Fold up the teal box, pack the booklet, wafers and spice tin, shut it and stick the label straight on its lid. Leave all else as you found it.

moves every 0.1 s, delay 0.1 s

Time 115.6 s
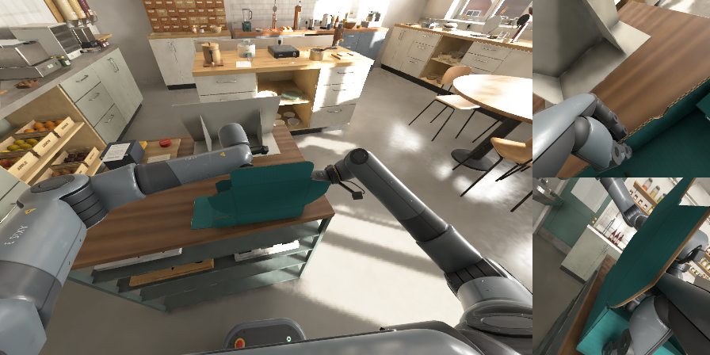C547 R524625340458590496410457490058t517509623i527583625m506584625r484583621e604599269 L480626364504596472516472405000t516463623i524449624m506449623r487449620e410569295

hold
R499502502500499499500i500497500m500499500r500497500
R500502502500499498500i499495500m500501500r500495500
R500503502500499497500t500504500i500498500m500499500
R501504502500499495500t500509500i500497500m500498500
R502505503501499493500r500499500
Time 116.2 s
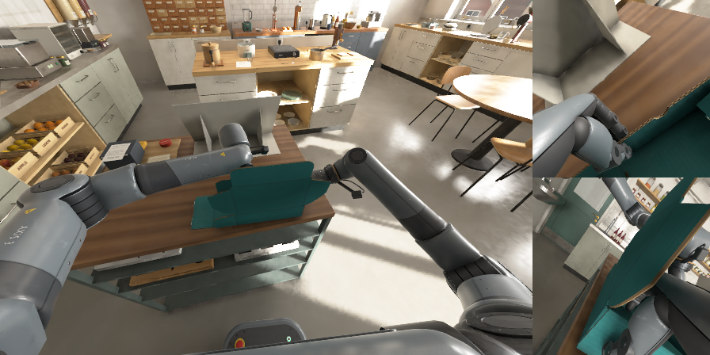C547 R525626340462592496408461488055t517512623i527582625m506583625r485579621e604599271 L480626364504596472516472405000t516463623i524449624m506449623r487449620e410569296

R502506503501499492500i500496500m500497500
R501506502501500493500i500495500m500497500
R501505502500500493500t499504500i500494500m500496500r500498500
R502506502500500493500t500504500
R502506502501500494500t500504500i500494500m500496500r500499500
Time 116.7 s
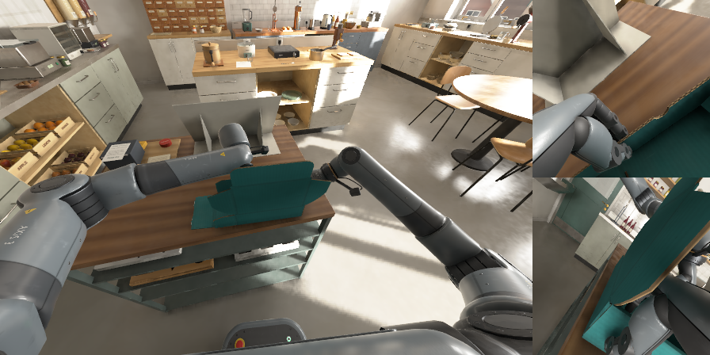C547 R526628341474597497404474487045t517518623i526579625m506580625r485578621e605596273 L480626364504596472516472405000t516463623i524449624m506449623r487449620e410569296

R502506502501500495500t500505500
R502505502500500495500m500497500r500499500
R503504502500500496500t500504499i500496499m500497499
R503504502500500496500t500504499i500495499m500497499
R503504502500500497500m500497500
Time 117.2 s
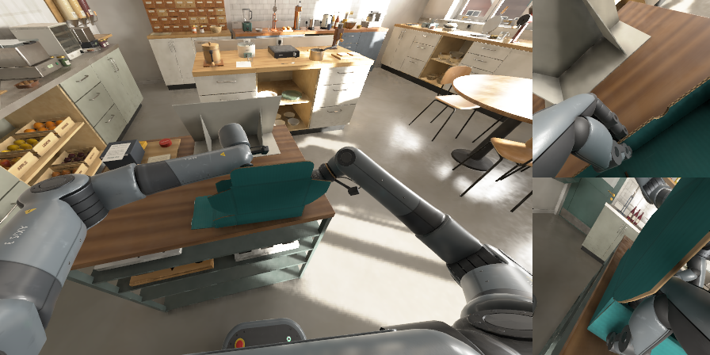C547 R527630341483599498402483487034t517525623i526574624m506576624r485577621e606595274 L480626364504596472516472405000t516463623i524449624m506449623r487449620e410569296

R503503502500500498500r500499500
R503503502500500498500t500502500i500496500m500497500
Rt501504500i500495500
Rt501505499i500495499m500497499r500499500
Rt500506499i499494499m500496499r500499500
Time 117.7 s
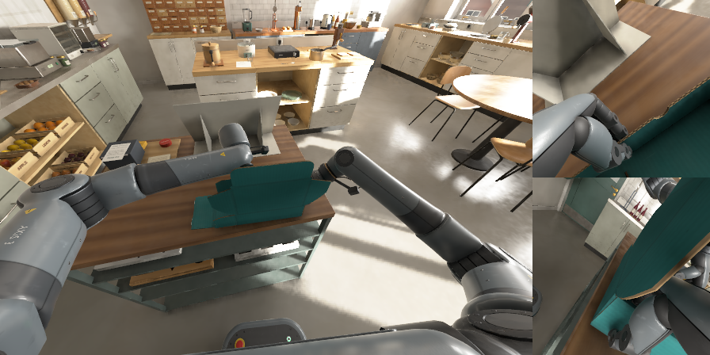C547 R528631341485599498402485487027t517529622i526572624m506573624r485576621e606594274 L480626364504596472516472405000t516463623i524449624m506449623r487449620e410569296

Rt500506499i499493499m500496500r500499500
R501501503t500506499r500498500
R501502503t501507499i499493499m500496500
R501502503t501508498i499492499m500496499r500498500
R502502502500500499500t501509498i499491498m500495499r500498500
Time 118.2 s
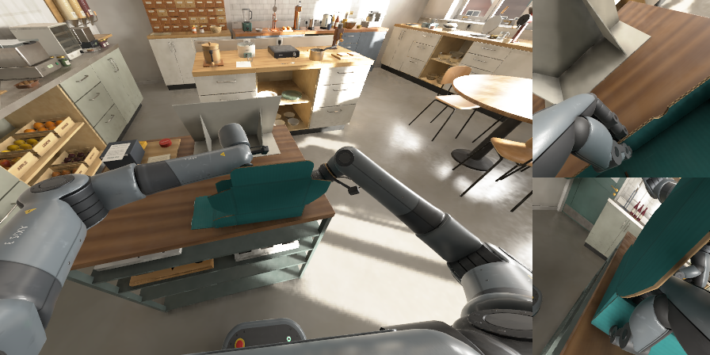C547 R529631341485599498402485487021t517532622i525568625m506570624r485574621e606594274 L480626364504596472516472405000t516463623i524449624m506449623r487449620e410569296

R502503502t501510497i499490498m500495499r500498500
Rt501511497m500494499r500498500
Rt501512496i499489497r500498500 L499512498498500500500
Rr500498500
Rm500494498r500498500
Rr500498500
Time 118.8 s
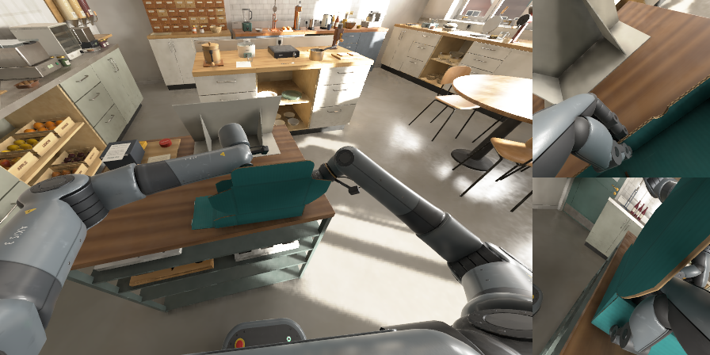C547 R529631341486599498402486487019t517533622i525568624m506569624r485570621e606594274 L480626364504596472515471405000t516463623i524449624m506449623r487449620e410569296

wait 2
Rt502518494i499486496m500492498r500497499
Rt503519493
R501502502t503520493i499485496
Rt503521492i499484495m500491497
Rt503522491
R502502502t503523491i499483495
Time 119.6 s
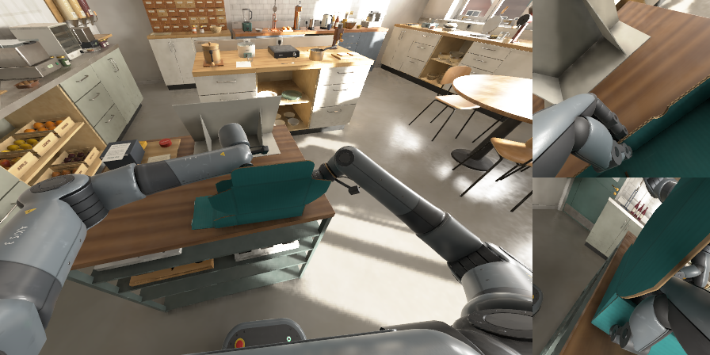C547 R529631341486599498402486487018t517533622i525567624m506568624r485569621e606594275 L480626364504596472515471405000t516463623i524449624m506449623r487449620e410569296

R502501502t503524491m500490497r500497500
Rt504524490i499482494
hold
Rm500490496r500496499
hold
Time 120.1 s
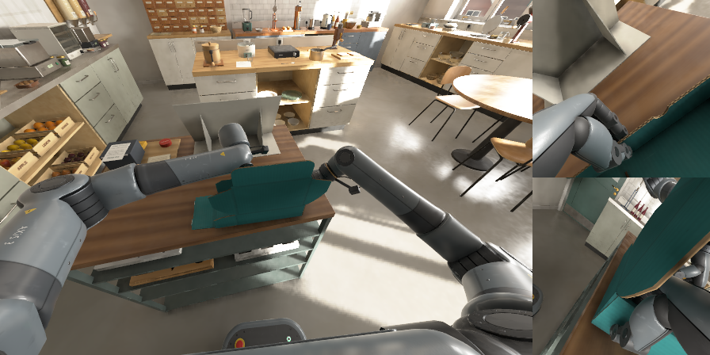C547 R529631341486599498402486487017t517534622i525567624m506568625r485569621e606594274 L480626364504596472515471405000t516463623i524449624m506449623r487449620e410569295

hold
hold
Rt504525490i499483495m500490497
hold
hold
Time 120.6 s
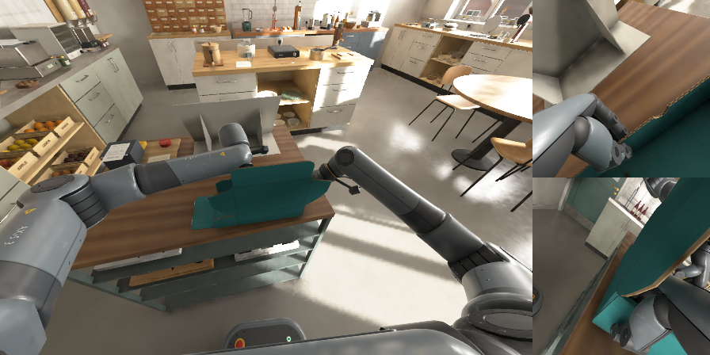C547 R529631341486599498402486487013t517535622i525564624m506566624r486567620e606594274 L480626364504596472515471405000t516463623i524449624m506449623r487449620e410569295

Rt503525489i499483494m500491497r500497500
R499501501
hold
hold
Rt504525489i499486495m500493498r500497500
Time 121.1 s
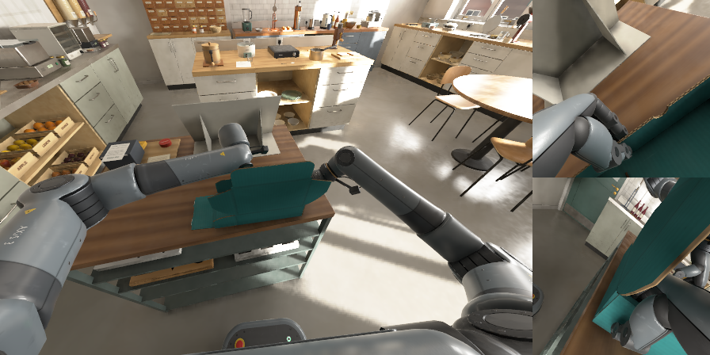C547 R529631341486599498402486487009t517537622i525561623m506562623r486564620e606594274 L479626364504596472516471405000t516463623i524449624m506449623r487449620e410569295

hold
Rt504525489i499487496r500497499
Ri499487496m500494498r500497499
Lt502491497i500498500m500493502r499493502
Lt506514501i500496501m500495500r500495500
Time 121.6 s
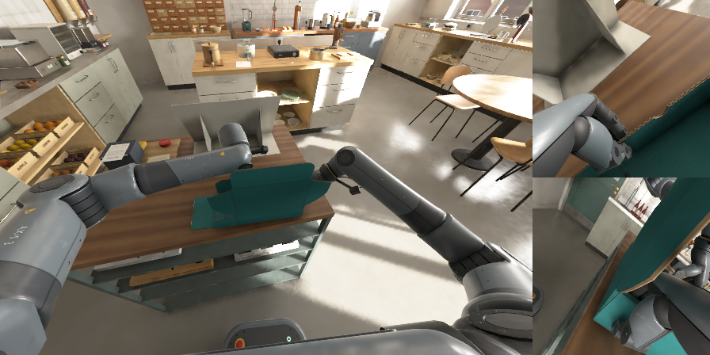C547 R530631341486599498402486487004t517539621i525558623m506560623r486562620e606594274 L479626364504596472516471405000t516463623i524449624m506449623r487449620e410569295

Lt506521503i500495501m500495500r499493502
Lt506526503i501490503m500490504r499490503
Lt503526500i501490502m500490503r499490503
Lt501525498i501490502m500490503r499490502
Lt498524496i501491501m500490503r499490502
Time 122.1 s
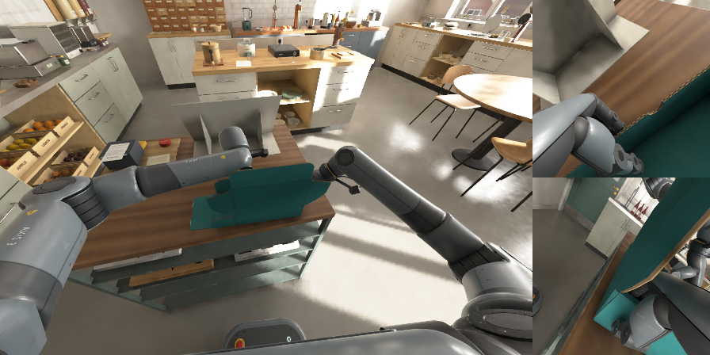C547 R529631341486599498402486487004t517539621i525559624m506560623r486562620e606594274 L480629363504595470516470406040t524493626i525437627m506435627r486435624e410569294

Rt504525488i499485494m500493497 L500500500t498519495i501490501m500490502r499490502
Lt497517495m500489502r499490501
Lt498515494i501493500m500489501r499490501
Lt498511495i501493500m500489501r499489500
Lt499510496i501493500m500489501r499489500
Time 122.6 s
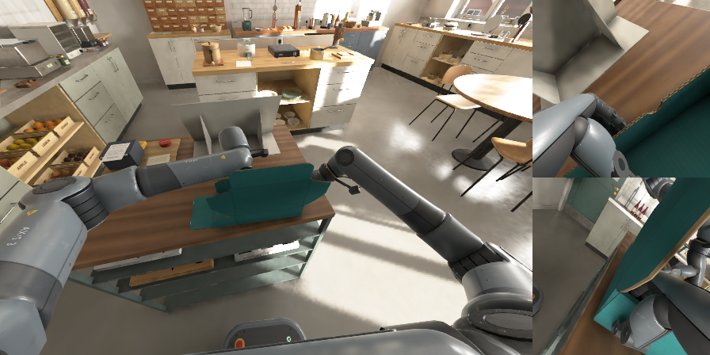C547 R529631341486599498402486487004t517539621i525559624m506560623r486562620e606594274 L480629363504595470516470406083t521520619i526424629m506418630r484419626e410569294

Lt499508495i501493499m500489500r499489499
Lt499507496i501494500m500489500r499489499
L500495500t499508495i501493499m500489499r499489498
L499488500i501493499m500489499r499490498
L498478500m500489498r499490497
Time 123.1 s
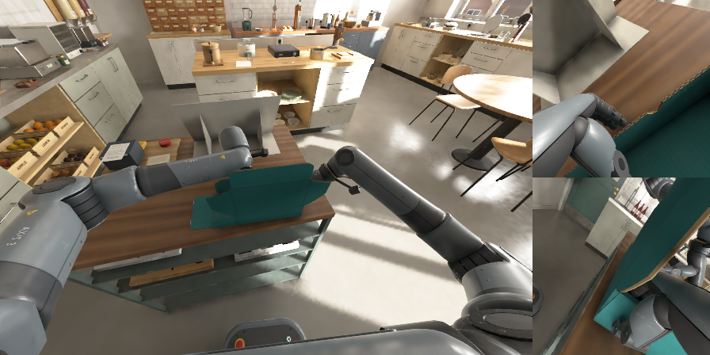C547 R529631341486599498402486487004t517539621i525559624m506560623r486562620e606594274 L479626363504595470516470406096t519531613i527414628m506399630r483399624e410569294

L497472499m500489497r499490497
L495473495501503499500m500489497r499490496
L491481489502507499500m500489496r499490496
L486490483503512499500m500489496r499490496
L482497479503515499500m500490495r499490495
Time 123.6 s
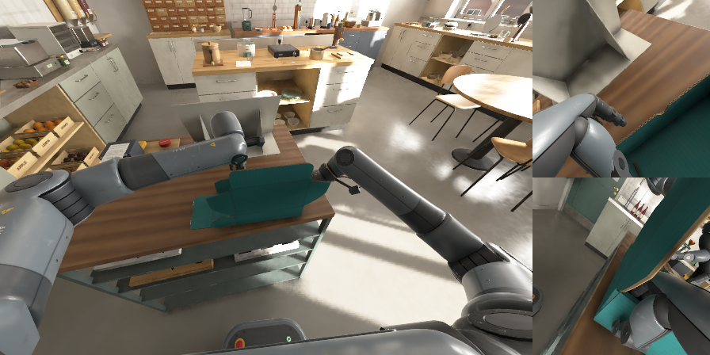C547 R529631341486599498402486487004t517539621i525559624m506560623r486562620e606594274 L476615360503596473509472404096t519531613i527413628m506383626r481385619e402564291

L480500478504517498500m500490495r499490495
L479501478504517498500m500490495r499491494
L478501479504517499500i500495499m500490494r499491494
L479501480504517499500m500490494r499493494
L479501481504517498500i500495499m500491493r499493494e476489470
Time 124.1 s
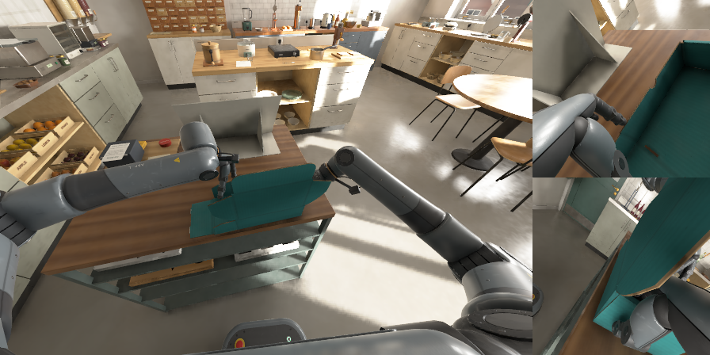C547 R529631341486599498402486487004t516539621i525558624m506561623r486564621e606594274 L465615349498598481478481404096t519531613i527410628m506367618r480370611e387562276

L478502482504517498500i500495499m500491493r499493494e479486471
Ri499487495m500492497r500494498 L478502484504517499500i500495499m500491493r499492493
L478502485504517499500m500492493r499494494
L479501486504517498500i500495499m500494494
L479502485504517497500i500496499m500495495r500497496
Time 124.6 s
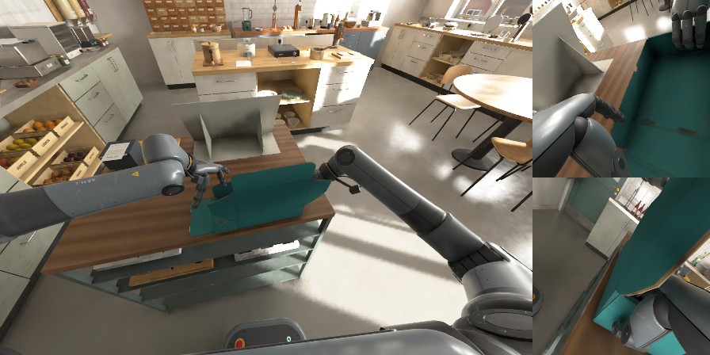C547 R529631341486599498402486487004t516539621i525558624m506561624r486563621e606594274 L454615340496600491448490415096t519531613i528405627m506353607r478359601e377554260

L479504480504516496500i500496499m500497498r500497496
L478505475504516495500i500496499m500498499
L479507471504516494500i500496498m500498498r500499499
L479507471505516493500i500496498
L480508471505515493500i500496499
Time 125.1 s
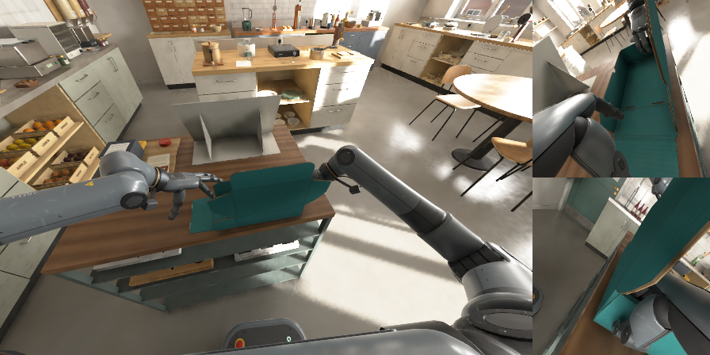C547 R529631341486599498402486487004t517539621i525558624m506560623r486562620e606594274 L443618328503600500424502435096t519531613i528400625m506348602r478356597e373543241

L481508471505515494500
L482509472504516494500
L484509472504515493500i500496498
Rt506525489 L491511467503513492500i500496498
L497512462502512492500i500496498
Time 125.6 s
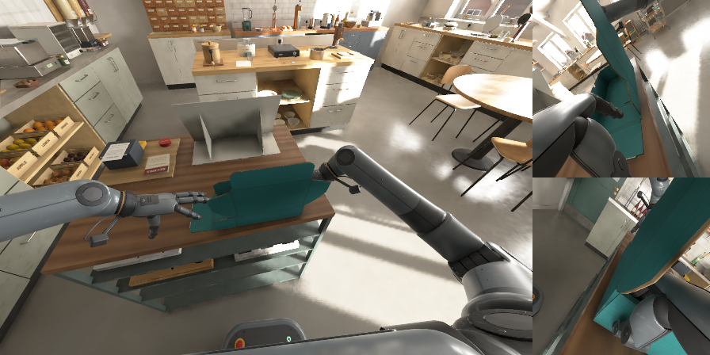C547 R529631341486599498402486487004t517539621i525559624m506560623r486562620e606594274 L434623313516598507411518458096t519531613i529397625m506347601r478356597e374534231

L504514460500510493500
L510515462499508493500
L523517473499506493500
L534517488499504493500
L544516498498502494500
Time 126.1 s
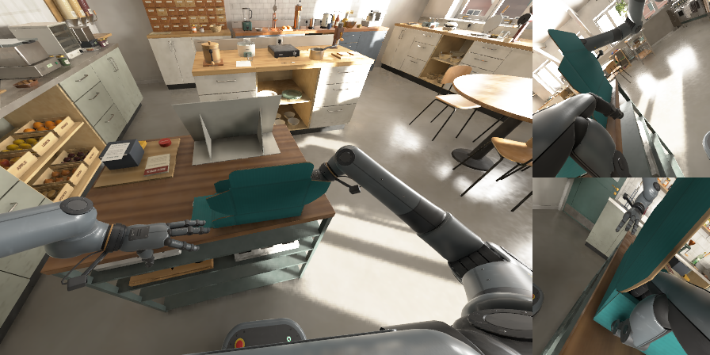C547 R529631341486599498402486487004t518540622i525559624m506560624r486562620e606594274 L441631296530595505409530472096t519531613i529397625m506347601r478356597e374536231

L549513504
L552509507500499498500e497527525
R501500500500500500500 L551505508500498499500
L540502506501498499500
L528500504501498499500
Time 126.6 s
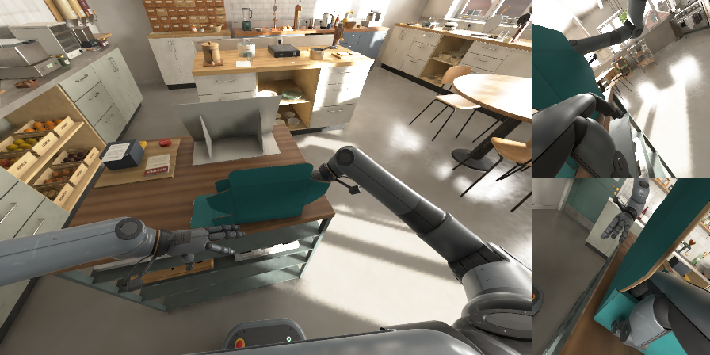C547 R529631341486599498402486487004t518540622i525559624m506560624r486561620e606594274 L467637298535594503411534471096t519531613i529397625m506347601r478356597e373551244

L520501503
L518501503
L519501502
L520501502
L522502502501499499500
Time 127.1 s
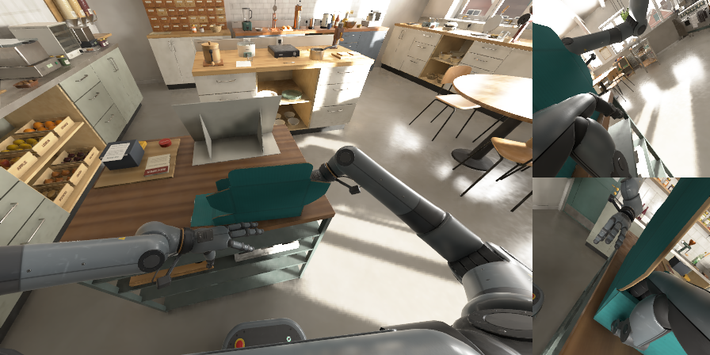C547 R529631341486599498402486487004t518540622i525560624m506560624r486561620e606594274 L478637299535593504411535470096t519531613i529397624m506347601r478356597e374556252

L518502502501498499500
Rt503524488i499484494r500498499 L510500502
hold
hold
hold
